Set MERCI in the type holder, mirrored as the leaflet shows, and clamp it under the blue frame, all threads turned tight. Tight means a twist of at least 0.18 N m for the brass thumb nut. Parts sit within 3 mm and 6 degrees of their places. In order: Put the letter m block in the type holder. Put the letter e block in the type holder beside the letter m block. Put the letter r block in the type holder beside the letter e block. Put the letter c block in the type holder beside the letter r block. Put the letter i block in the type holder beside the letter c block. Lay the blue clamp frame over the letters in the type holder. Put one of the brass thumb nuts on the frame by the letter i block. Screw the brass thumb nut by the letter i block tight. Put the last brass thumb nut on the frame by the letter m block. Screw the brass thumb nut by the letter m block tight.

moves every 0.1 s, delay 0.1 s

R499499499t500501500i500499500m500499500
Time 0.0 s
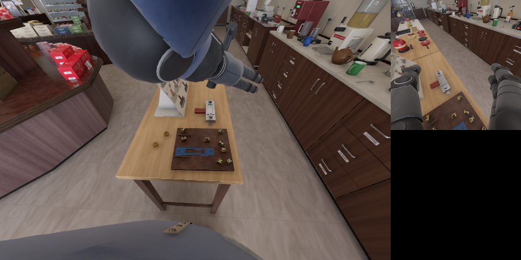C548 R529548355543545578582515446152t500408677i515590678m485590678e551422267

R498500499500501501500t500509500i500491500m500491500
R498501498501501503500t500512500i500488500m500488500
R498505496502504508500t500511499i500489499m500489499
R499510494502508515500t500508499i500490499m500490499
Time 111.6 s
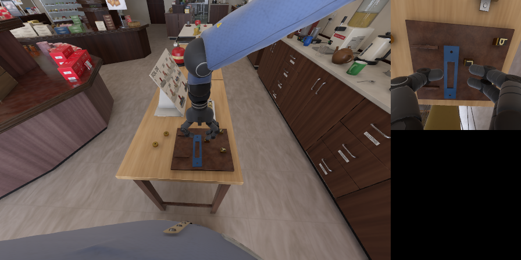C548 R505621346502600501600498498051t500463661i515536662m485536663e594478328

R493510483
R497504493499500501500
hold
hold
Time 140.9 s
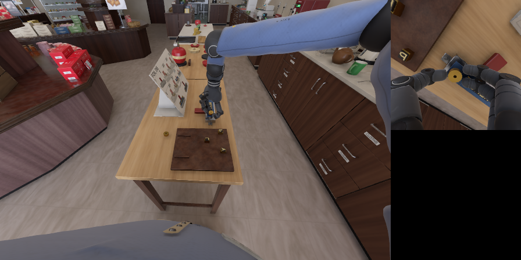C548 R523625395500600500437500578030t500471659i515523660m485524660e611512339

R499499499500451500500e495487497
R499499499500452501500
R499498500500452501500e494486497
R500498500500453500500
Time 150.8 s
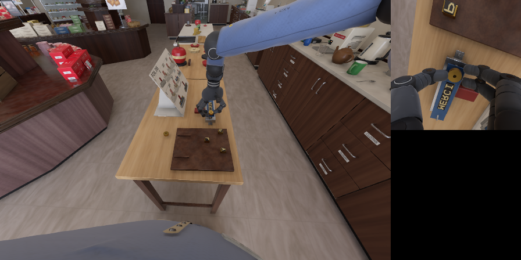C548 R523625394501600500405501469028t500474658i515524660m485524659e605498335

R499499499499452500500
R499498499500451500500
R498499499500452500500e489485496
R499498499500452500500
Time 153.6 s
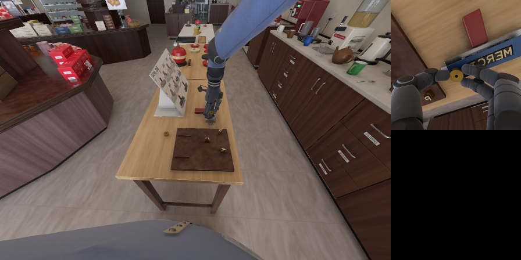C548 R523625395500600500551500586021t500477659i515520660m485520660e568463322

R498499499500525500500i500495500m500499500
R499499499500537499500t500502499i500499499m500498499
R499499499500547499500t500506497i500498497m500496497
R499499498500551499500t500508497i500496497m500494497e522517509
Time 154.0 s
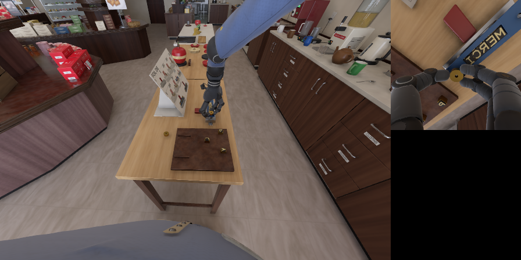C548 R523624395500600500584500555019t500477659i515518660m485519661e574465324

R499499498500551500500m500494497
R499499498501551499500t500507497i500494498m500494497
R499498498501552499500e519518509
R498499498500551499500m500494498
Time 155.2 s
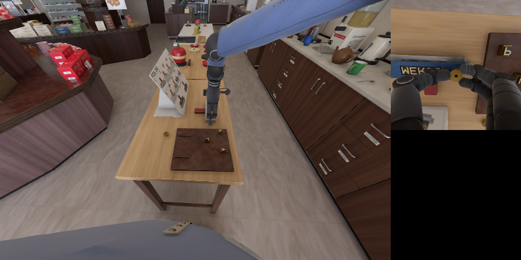C548 R523625395500600500493500400016t500478658i515516660m485517660e599488332

R496499498500549499500e508518506
R496498498500549499500e508518506
R496498498500548499500e508518506
R496498499500549499500e507519506
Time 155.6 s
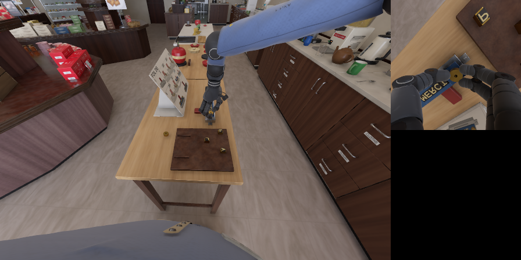C548 R523625394500600500420500440016t500477659i515516660m485516660e604495334

R496499499500548499500e506518505
R496498499501548499500e506517505
R496498499501549499500e506518505
R496498499500549500500e505517505
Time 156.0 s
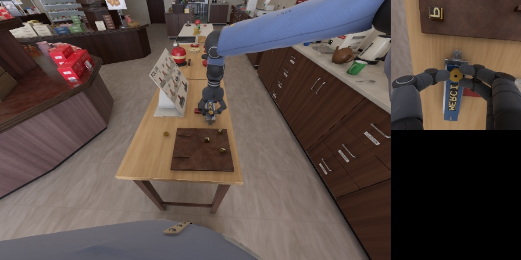C548 R523625394500600500400500502016t500477659i515516660m485516660e607503336

R496498499500548500500e504515504
R496498499500547500500
R496498499500546499500
R496498499500546499500e502514504
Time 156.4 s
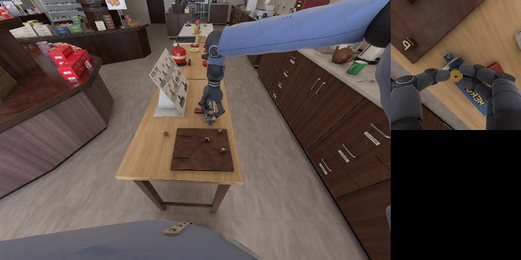C548 R523625394500600500434500575016t500478659i515516660m485517660e610509338

R496498499500546499500e503513503
R496498499500546500500e501514504
R497498500501534500500
R497498500501515499500
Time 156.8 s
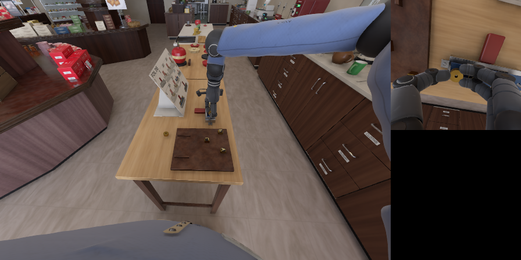C548 R523625394500600499491501600016t500478658i515516660m485517660e612515339

hold
hold
R499499499500500500500
hold
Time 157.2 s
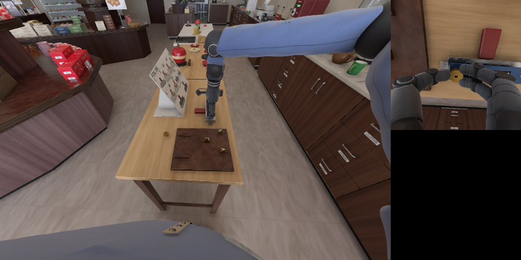C548 R523625394501600500505500600016t500478658i515516660m485517660e612516339

hold
hold
R497498500500498500500t500506497i500497499m500496499e497496500
R497498500500495500500t500502499i500499500m500498500e496491499
R497498499500493500500t500499500i500501500m500501500e495493500
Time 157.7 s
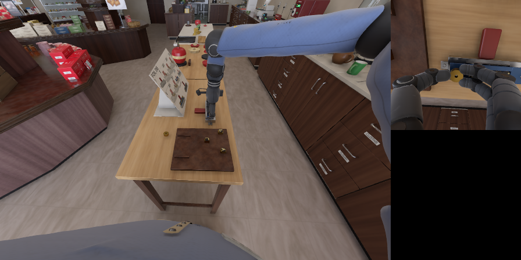C548 R523625394500600500505500600016t500478658i515516660m485517660e612515339

R497498500500490500500t500498500i500502500m500502500
R497498500500483500500t500497499i500503499m500503499
R498498499500475500500t500496500i500504500m500504500
R498499499500465500500t500496500i500506500m500506499e496491499
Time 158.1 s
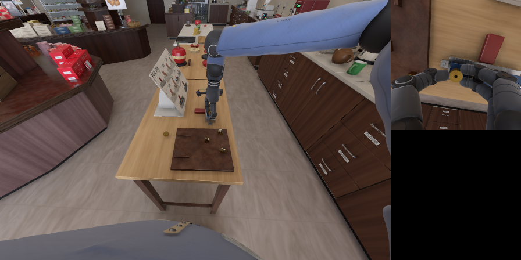C548 R523625394500600500487500599022t500475659i515518660m485520661e611512339

R499499499500456500500t500498500
R500498499500452500500t500501500m500502500e495487497
R499499499500451500500
R499499499500452500500e494487497
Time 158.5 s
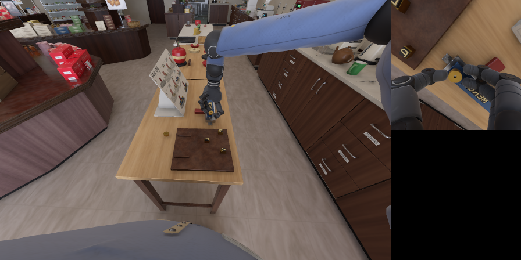C548 R523625394500600500438500578030t500472658i515523660m485525660e609507337

R499498500500452500500
R499499500500451500500t500501500e493486497
R499499500499452500500
R499498499499452500500e491485497
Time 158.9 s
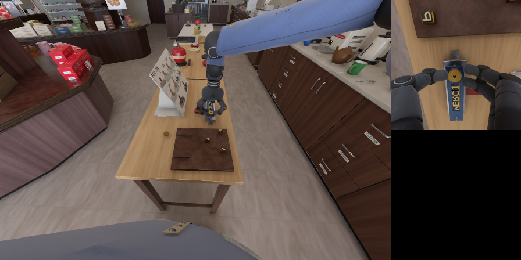C548 R523624394501600500400501505029t500473659i515524660m485525660e606500336

R499498500500451501500
R499499499500451501500t500502499e491484496
R499499499500452500500
R498498499500451500500
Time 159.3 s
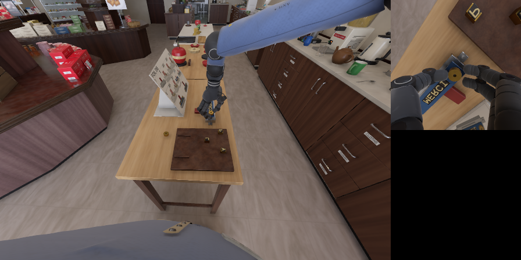C548 R523625394500600500423500436029t500473659i515524660m485525660e602493334

R498499499500452500500e488485496
R499499499500451500500
R499498499500451501500e487484495
R499499499500452501500t500501500
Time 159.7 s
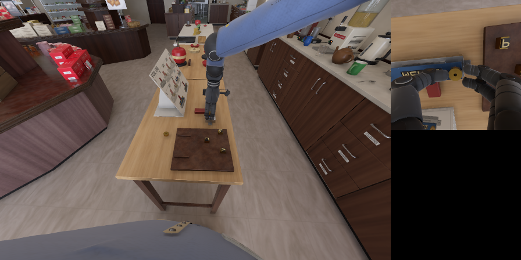C548 R523625394501600500489500401028t500474658i515524660m485525660e596485332

R500499499500451500500
R500499499500452500500e484485495
R499498499500451501500t500499500
R499498499500450501500
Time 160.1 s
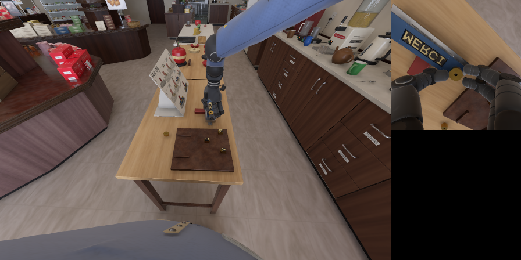C548 R523625394501600500560499420027t500475658i515524660m485525660e589477329

R499499500500449500500e479486495
R499499500500449500500
R499498499500449501500e479486494
R500498499500450501500
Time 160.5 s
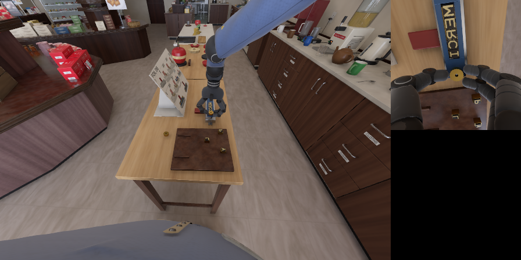C548 R523625395501600500597499476028t500474658i515524660m485525660e580470326

R500499499500450500500
R499499499500449500500
R499499499500449501500e474490494
R499498500500455501500
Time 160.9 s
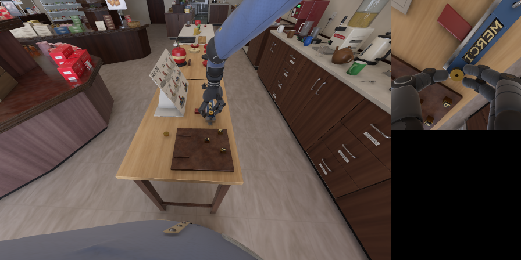C548 R523625394501600500579499561028t500474658i515524660m485525660e570464323

R499498499500473500500
hold
hold
hold
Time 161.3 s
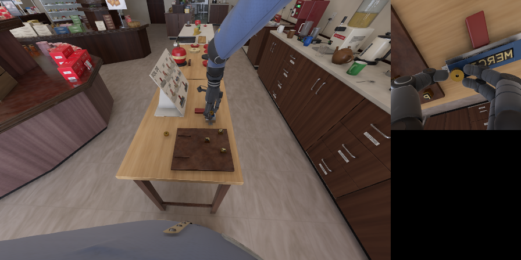C548 R523624394501600500546500589028t500474658i515524660m485525660e563460321

R499499500500500500500
Rt500505500i500495500m500495500
R499500500500501500500e506506505
R499500500500502500500i500495500m500495500e511508506
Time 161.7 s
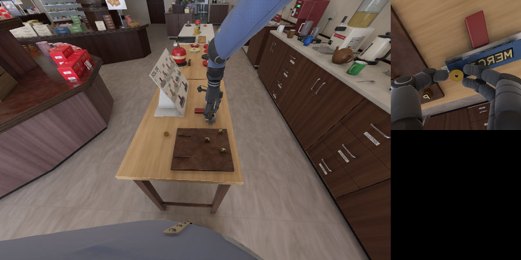C548 R523624394500600500546500589026t500475658i515523660m485524660e563460321

R499500500500502500500t500498500i500495500m500495500e512509507
R499500500500506500500i500495500m500495500e515511508
R498500500500515500500t500499500i500500499m500500499e527517511
R498500499500525500500t500504498i500500499m500499498e540527515
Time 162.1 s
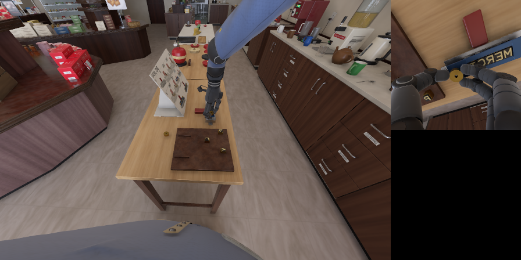C548 R523625395500600500551500586020t500475659i515517660m485518661e569463323

R498499499500537499500t500507497i500497498m500496497e551539519
R499499498500545499500t500507497i500495498m500494497
R499499499500549499500
R498498499500550499500t500507497i500495498m500494498
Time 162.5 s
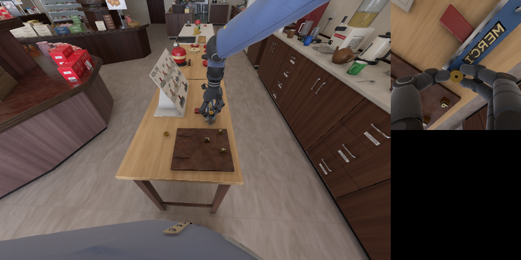C548 R523625395500600500583500556018t500478658i515517659m485519660e588476328

R498498499500549499500
R498499499500549499500i500494498
R498499499501549499500m500494498
R498498499501548499500
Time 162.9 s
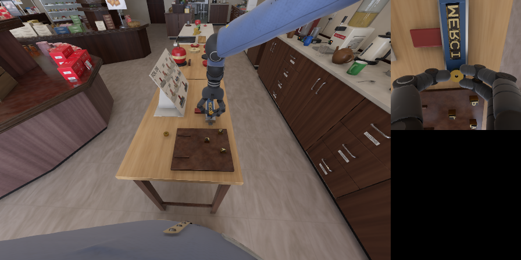C548 R523625395500600500599500483017t500478658i515517659m485518660e596484332

R498499498500548500500e511518506
R498499499500549500500
R498499498500549499500
R498499498500549499500
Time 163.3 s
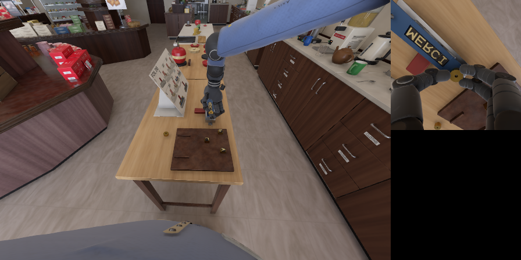C548 R523625395500600500553500415017t500478658i515517660m485517660e602492334

R497499499500547499500e507517505
R497498499500544500500e503509503
R497498499500542500500e502508503
R497499499500544499500
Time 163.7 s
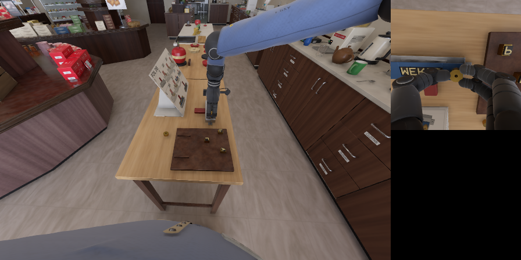C548 R523625395500600500483500401017t500478658i515516660m485517660e605498335

R497498499500547499500e506515504
R497498499501549499500
R496498499501548499500
R496498499500548500500e503516505
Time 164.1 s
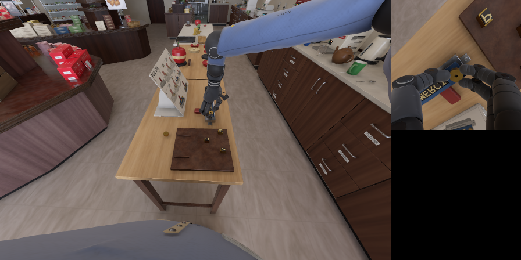C548 R523625395500600500423500437017t500477658i515516660m485517660e608504337

R497498499500548500500e503514504
R496498499500546499500
R496498499500546499500
R496498500500546500500e502515504
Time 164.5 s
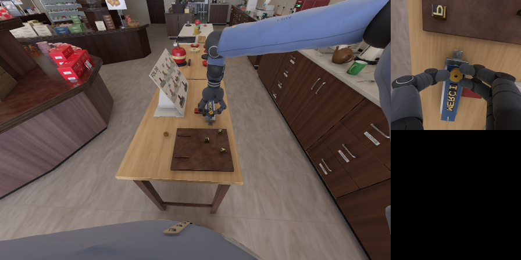C548 R523625394500600500400500505017t500477658i515516660m485516660e610511338

R496498500500547500500e502513503
R497498499500547499500e502513503
R497498500500546499500
R497498500500546499500
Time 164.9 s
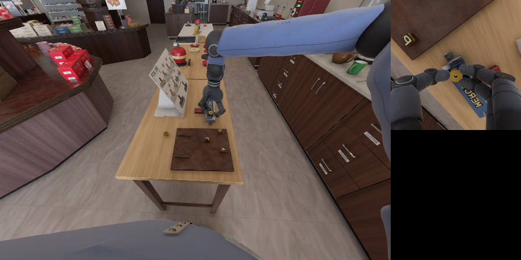C548 R523625394500600500428500570017t500477659i515515660m485516660e612516339

R496498500501545500500e498497500
R497498500501543500500e496490499
R497498499500531500500
R497498500500513500500
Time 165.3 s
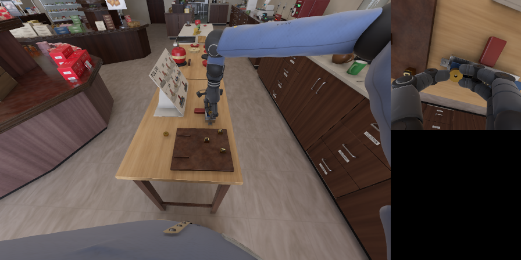C548 R523625395500600500490500599017t500477659i515515660m485516660e612517339

R497498500
hold
R499499499500500500500
hold
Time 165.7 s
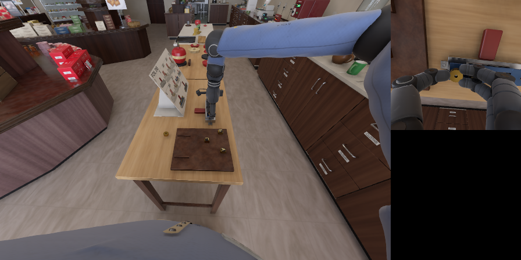C548 R523625394500600500502500600017t500477658i515516660m485517660e613518339

hold
hold
hold
R497498500500498500500t500504498i500497498m500498499e497496500
R496498500500496500500t500501500i500499500m500499500e494491500
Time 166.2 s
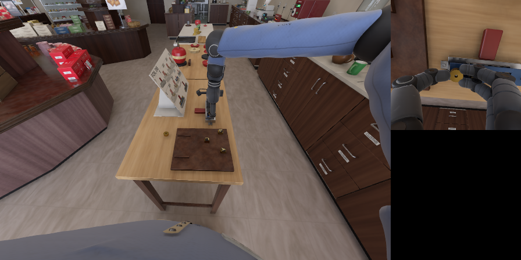C548 R523625394500600500502500600016t500478658i515516660m485517660e613518339

R497498500500493500500t500499500i500501500m500501500
R497498500500490500500t500498500i500503500m500503500
R497499500500484500500t500497500i500504500m500504500
R498499499500476500500t500496500i500507500m500506500
